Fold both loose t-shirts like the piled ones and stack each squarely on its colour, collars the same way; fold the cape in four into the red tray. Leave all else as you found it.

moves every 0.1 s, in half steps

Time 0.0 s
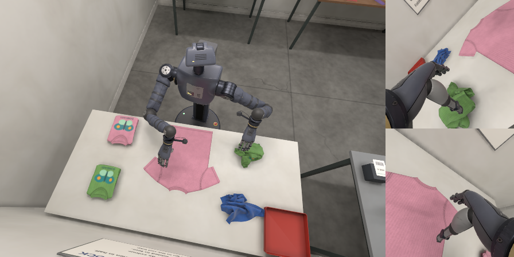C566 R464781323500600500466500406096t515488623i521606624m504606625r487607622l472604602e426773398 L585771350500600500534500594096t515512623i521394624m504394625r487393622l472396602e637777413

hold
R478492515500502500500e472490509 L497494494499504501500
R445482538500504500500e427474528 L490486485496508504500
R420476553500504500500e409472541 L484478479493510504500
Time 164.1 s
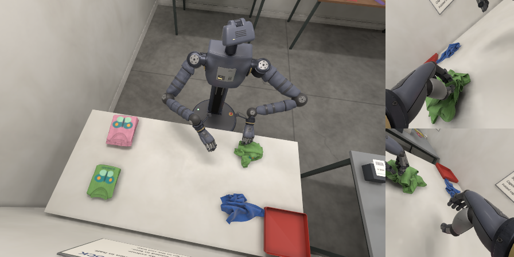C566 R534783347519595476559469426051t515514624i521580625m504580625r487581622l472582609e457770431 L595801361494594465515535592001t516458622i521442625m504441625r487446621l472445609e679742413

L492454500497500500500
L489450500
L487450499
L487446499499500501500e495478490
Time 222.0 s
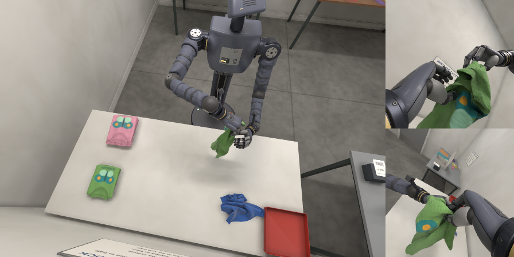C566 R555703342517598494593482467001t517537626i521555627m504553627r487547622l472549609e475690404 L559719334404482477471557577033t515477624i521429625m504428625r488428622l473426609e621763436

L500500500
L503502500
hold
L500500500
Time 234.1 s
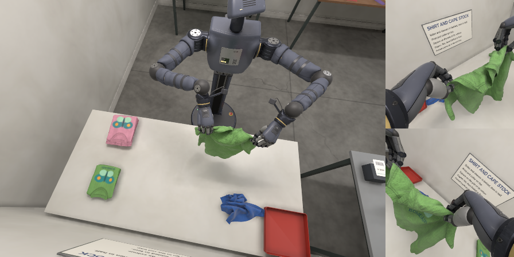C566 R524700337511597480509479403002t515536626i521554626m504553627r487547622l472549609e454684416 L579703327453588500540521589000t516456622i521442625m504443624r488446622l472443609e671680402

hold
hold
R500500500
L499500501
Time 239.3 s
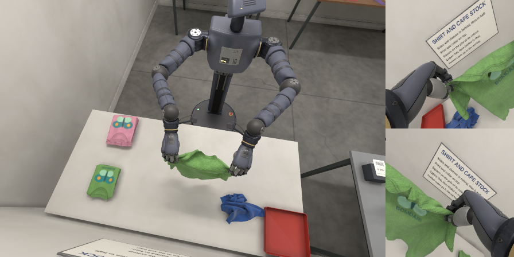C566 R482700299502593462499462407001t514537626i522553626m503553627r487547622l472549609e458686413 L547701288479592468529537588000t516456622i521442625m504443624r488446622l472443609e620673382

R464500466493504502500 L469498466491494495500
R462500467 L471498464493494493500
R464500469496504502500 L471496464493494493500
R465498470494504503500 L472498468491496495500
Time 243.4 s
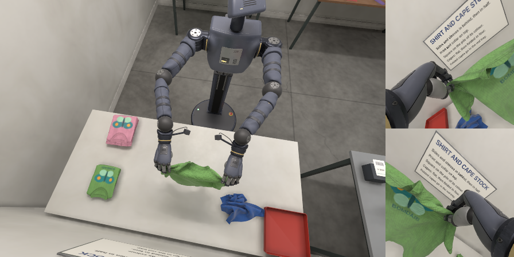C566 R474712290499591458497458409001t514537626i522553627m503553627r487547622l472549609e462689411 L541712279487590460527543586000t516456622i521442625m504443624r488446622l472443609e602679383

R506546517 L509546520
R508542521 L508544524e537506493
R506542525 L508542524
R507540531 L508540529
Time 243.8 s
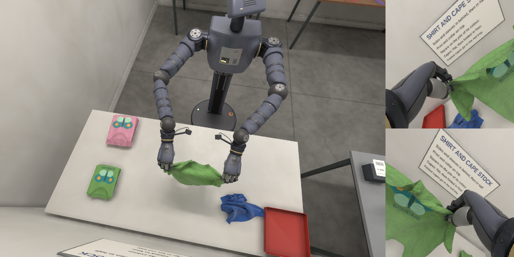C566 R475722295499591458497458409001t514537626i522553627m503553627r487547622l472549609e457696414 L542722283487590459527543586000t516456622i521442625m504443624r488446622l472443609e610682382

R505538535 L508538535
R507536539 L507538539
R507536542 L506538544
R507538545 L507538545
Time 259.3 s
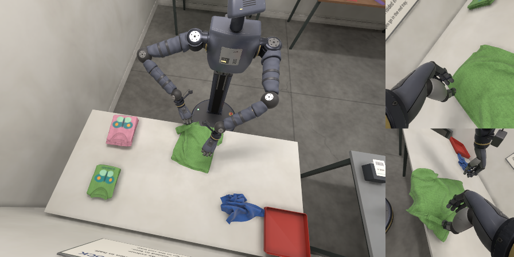C566 R493786397500600500558500418035t515522624i521572626m504572625r487572622l472574609e426702465 L525785339499600500557501582015t515468624i521438626m504437626r488437622l472435609e608701383

R500544500e500540497 L500544500t500501500e497542500
R501552499e500546497 L500552500e499550501
R501548499e501546499 L500550500e499548501
R501540501e500540500 L500540500e499540501
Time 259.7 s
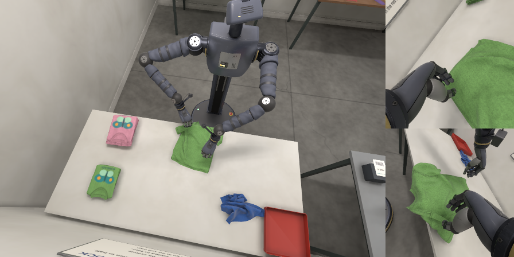C566 R493796397500600500558500418035t515522624i521572626m504572625r487572622l472574609e426711464 L525796339499600500557500582016t515468624i521438626m504437626r488437622l472435609e608711384

R501534501e499534501 L501532501e500534500
R501532501e500532500 L501532501e500534500
R500530500e500532500 L501532499e500532500
R500532500e499534501 L500532500e500532500
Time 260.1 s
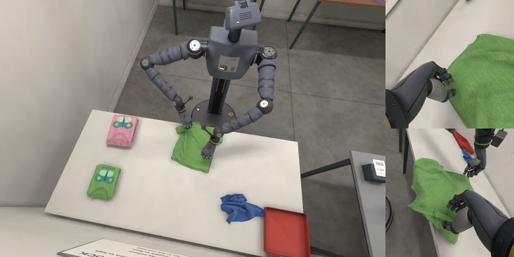C566 R494803397500600500558500418035t515522624i521572626m504572625r487572622l472574609e426719464 L525803339499600500557501582016t515469624i521438626m504437626r488437622l472435609e608719384

R500530500e499534501 L500530500e501532499
R500522500e497528503 L500522500e503526497
Le500512497
hold
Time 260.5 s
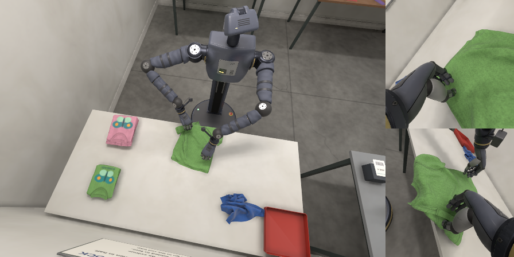C566 R494808397500600500558500418035t515522624i521572626m504572625r487572622l472574609e426724465 L525808339499600500557501582016t515469624i521438626m504437626r488437622l472435609e608724383

hold
hold
hold
R500512500 L501514501
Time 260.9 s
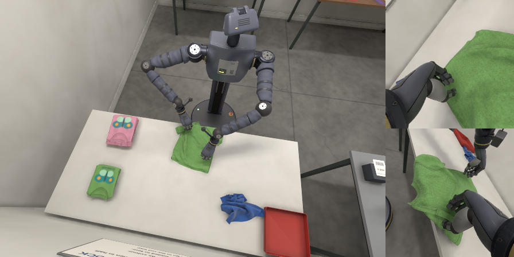C566 R493808397500600500558500418035t515522624i521572626m504572625r487572622l472574609e426724465 L525808339499600500557501582016t515469624i521438626m504437626r488437622l472435609e608723383

R500520500 L501526501
R500524500 L503532500500500497500
R500524497 L501530499
R499526499 L501530499
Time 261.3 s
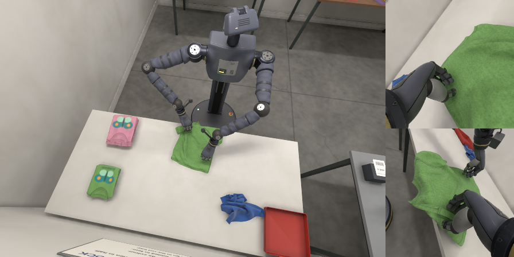C566 R493813397500600500558500418035t515522624i521572626m504572625r487572622l472574609e427726463 L526814339500600500557500582016t515469624i521438626m504437626r488437622l472435609e606728384

R499522499500498500500 L501528499
R500514500 L501518501
hold
L501504501
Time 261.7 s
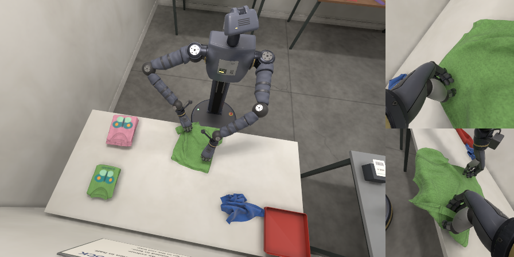C566 R493816397500600500558500419035t515522624i521572626m504572625r487572622l472574609e427728462 L526817338500600500557500582015t515468624i521438626m504438626r488437622l472435609e606730385

hold
hold
Lm500500499
Li501500499
Lt501500500
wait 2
Li500498501m500499501r500502500l500502500
Lt501496499i499500500r500504500l500504500
Lt501491498i499503500m500501500l500504500
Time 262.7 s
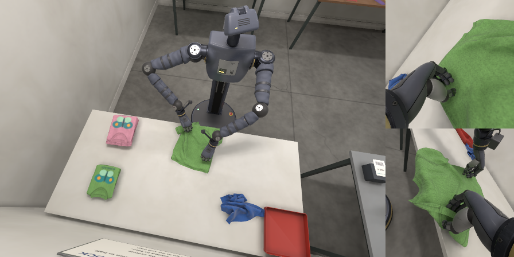C566 R493816397500600500558500419035t515522624i521572626m504572625r487572622l472574609e427728462 L526817339500600500557500582014t515467624i521438625m504437625r488440622l472438609e606730385

Lt501490497i499504499m500502499
Lt500493498i500503499
Lt500499500i500501500m500501500r500501500l500502500
Lt500503501i500499500
Lt500504502i500498501m500499501r500501500l500501500
Lm500500501r500501500l500501500
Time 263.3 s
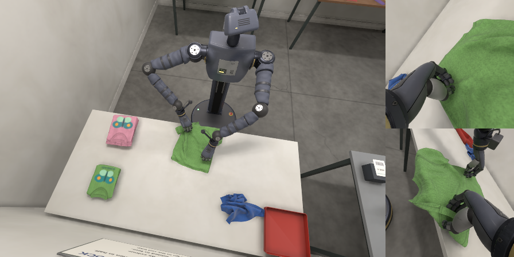C566 R493816397500600500558500419035t515522624i521572626m504572625r487572622l472574609e427728463 L526817339500600500557500582007t516462623i521440624m504439625r488442622l472441609e606730385

Lt499503501
Lr500501500
Lr500502500l500501500
hold
Lr500501500
hold
hold
hold
hold
hold
hold
Lt500501500
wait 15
Rt500501500i500499500m500499500r500496500l500496500
Rt501506499i500496499m500498499r500493500l500493500
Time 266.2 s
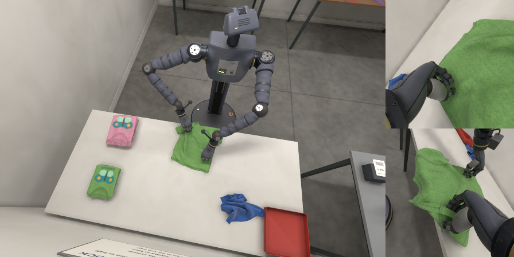C566 R493816397500600500558500419034t515522624i521571626m504572625r487571622l472573609e427728462 L526817339500600500557500582009t515464624i521440625m504440625r488444622l472442609e606730385

Rt501510498i500494499m500497499
R499500501t501512498i500493499m500497499
Rl500498500
Rt500506499i500497499m500497500r500498500l500498500
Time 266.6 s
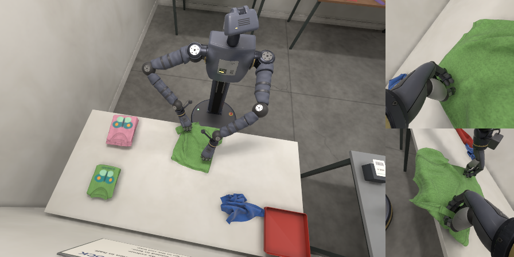C566 R493816397500600500558500419017t516534622i521564624m504568624r487565622l472567609e427728463 L526817339500600500557500582009t515464624i521440625m504440625r488444622l472442609e606730385

R500500500t500504499i500497499m500497500r500497500l500497500
R499500501m500497500
Rt500503500i500498500m500497500r500497500l500498500
R499500501t500502500i500498500l500498500
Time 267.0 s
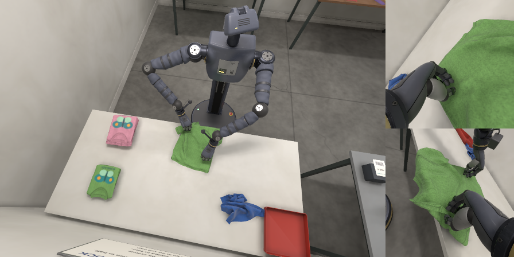C566 R493816397500600500558500419011t516537622i521562624m504565624r487562622l472564609e427728463 L526817339500600500557500582009t515464624i521440625m504440625r488444622l472442609e606730385

R499500501t500502500m500498500
R499500501t500502500i500497500m500498500r500498500l500498500
Rm500498500l500498500
R499500501t500502500m500498500r500498500l500498500
Rt500503500i500497500m500498500r500497500l500497500
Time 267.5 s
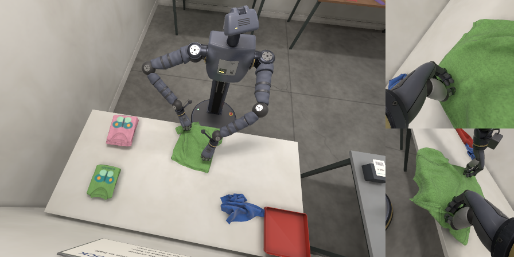C566 R492816398500600500558500419006t516539622i521559624m504562624r487560622l472562609e427727463 L526817339500600500557500582009t515464624i521440625m504440625r488444622l472442609e606730385

R499500501m500498500
Rt500503499m500498499r500497500l501498500
Rt500503499i500497500m500497500l501498500
Rr500498500
R500500500m500498500l500498500
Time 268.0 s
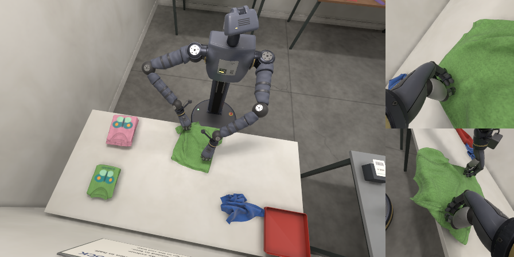C566 R492816398500600500558500419001t516541622i521557625m504559625r487556622l473558609e427727464 L526817339500600500557500582009t515464624i521440625m504440625r488444622l472442609e606730385

Rt500504499i499496499m500498500r500498500l500498500
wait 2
Rt500505498m500498499r500499500l500499500
R500500500i500495498l500499500
R499492504497504497500
R496482510494510495500
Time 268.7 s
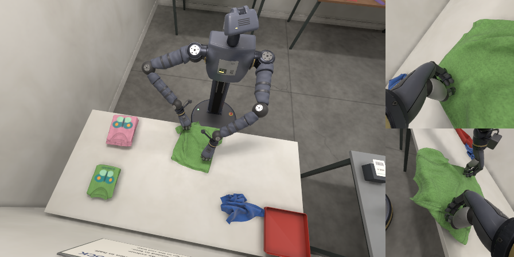C566 R492815398501600499558499418001t516541622i521556625m504557624r487554622l473556609e426727465 L526817338500600500557500582009t515464624i521440625m504440625r488444622l472442609e606730385

R496482513493512496500
R496486513493512496500t500505499
R496492513493512496500
R495496514491514495500
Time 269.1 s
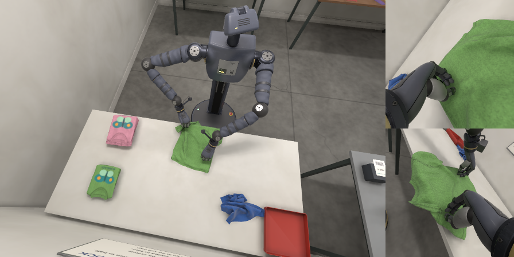C566 R491812401504600494550493414001t516541622i521557625m504557624r487554622l473555609e425727472 L526817339500600500557500582009t515464624i521440625m504440625r488444622l472442609e606730385

R495498514491514495500r500499500
R495498514491514497500
R493500513491514497500
R493500513493514496500
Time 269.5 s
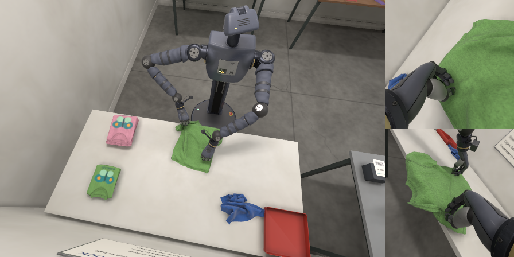C566 R490812404506599487540485410001t516541623i521557625m504557624r487553622l473555609e425727478 L526817339500600500557500582009t515464624i521440625m504440625r488444622l472442609e606730385

R492502514493514496500
R495500514490514496500
R496502513490512496500l500499500
R495502511489512498500
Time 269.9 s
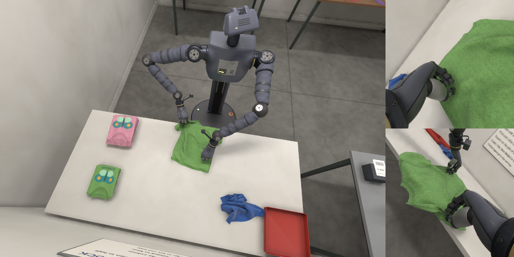C566 R489812407507598480530478407001t516541622i521557625m504557624r487553622l473555609e425727482 L526817339500600500557500582009t515464624i521440625m504440625r488444622l472442609e606730385

R496504510489512498500
R498506511489512498500
R498508511489512498500
R498508511489510498500m500498500
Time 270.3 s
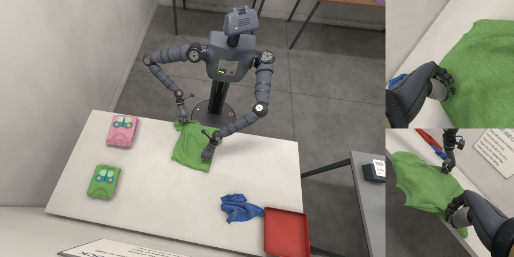C566 R488813409507595471521470407001t516541622i521557625m504557624r487553622l473554609e425729485 L526817339500600500557500582009t515464624i521440625m504440625r488444622l472442609e606730385

R496510510489510498500
R497510509489512498500t500505498
R500506506
R500502503
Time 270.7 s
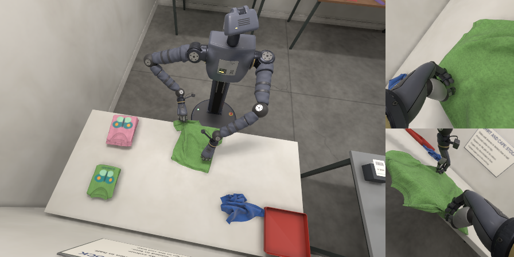C566 R488814410506593463514463408000t515541622i521557625m504557625r487553622l473554609e426732486 L526817339500600500557500582009t515464624i521440625m504440625r488444622l472442609e606730385

R500500500500500500500
hold
hold
R499502504500502500500
R497506509497504500500
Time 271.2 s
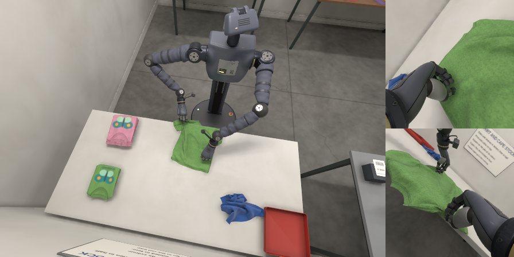C566 R487815411506593463513462408000t515541622i521557625m504557625r487553622l473554609e426732486 L526817339500600500557500582009t515464624i521440625m504440625r488444622l472442609e606730385

R498508511497504500500
R496508513497504500500
R496506513497504500500
R498508514497506500500
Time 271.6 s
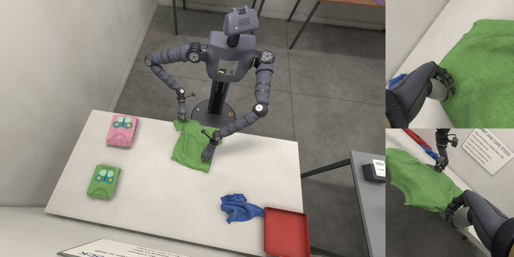C566 R487816414504592460510460409000t515541622i521557625m504557625r487553622l473554609e426733487 L526817339500600500557500582009t515464624i521440625m504440625r488444622l472442609e606730385

R498506514t500503499i500496499m500499499r500501500l500501500
R496504516499502499500t500497501i500500499m500502500r500505500l500505500
R496504519t500489502i500507501m500507501r501508499l499510500
R496504519500502500500t500491502i500504501m500504501l500506500
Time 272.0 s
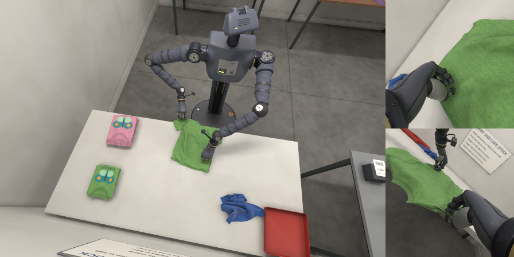C566 R486817417504591459508459409009t515536624i521560625m504561625r488558621l472561609e427732488 L526817339500600500557500582009t515464624i521440625m504440625r488444622l472442609e606730385

R496504519t500486501i500511501m500510500r501509500l501509500
R498504517r500510500l500509500
R498500514504502501500
R499494513507502501500l500505500
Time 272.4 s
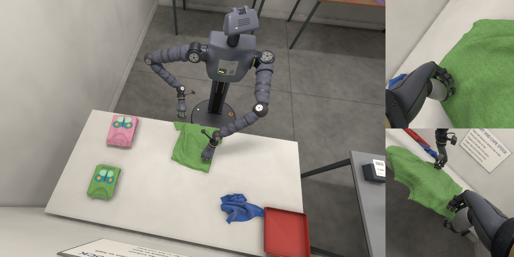C566 R485817421503592461507461408028t515525624i521568625m504569625r488569621l472570609e426731489 L526817339500600500557500582009t515464624i521440625m504440625r488444622l472442609e606730385

R498490511508500500500
R498490511508498500500
R500494506507500501500
R501498501
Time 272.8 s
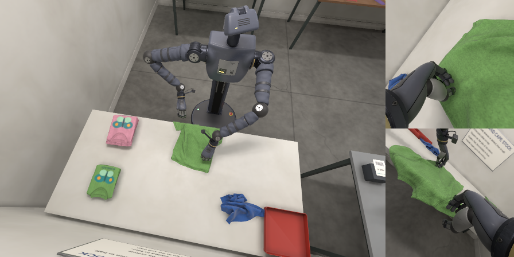C566 R485816423503594466507466406029t515525624i521569625m504569625r488569621l473571609e425728490 L526817339500600500557500582009t515464624i521440625m504440625r488444622l472442609e606730385

R499500499500500500500
R499500499
R500500500
hold
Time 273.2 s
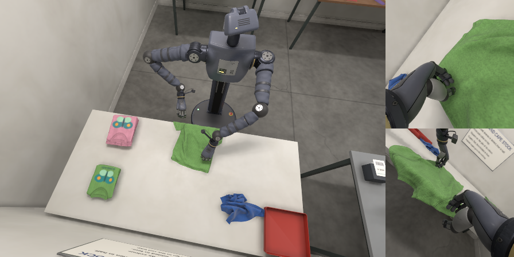C566 R485816423503594466507466406029t515525624i521569625m504569625r488569621l473571609e425728490 L526817339500600500557500582009t515464624i521440625m504440625r488444622l472442609e606730385

hold
R494474497506498500500t500503500i500498500r500499500l500499500
R488450492513496501500t500507499i500496499m500499500r500498500l500498500
R488444486514496502500t500501500i500499500m501500500
